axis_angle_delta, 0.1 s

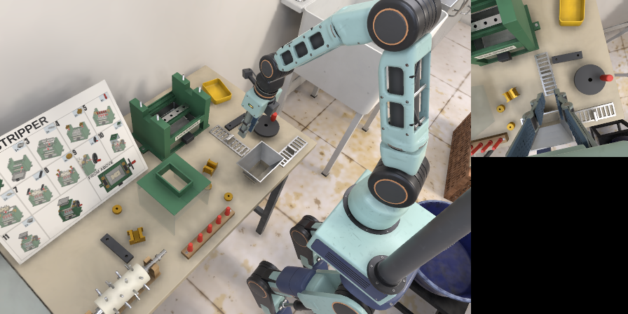R 455 -26 872, 14 0 -99, -1 -100 0, 25. Base. Camera 69 656 1749, 31 -52 -80, -75 -65 13

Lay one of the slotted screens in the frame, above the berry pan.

position: -3.8 -3.8 -0.2; rotation: 0.04 1.00 0.00 3.0
base: 0.0 0.0 0.0
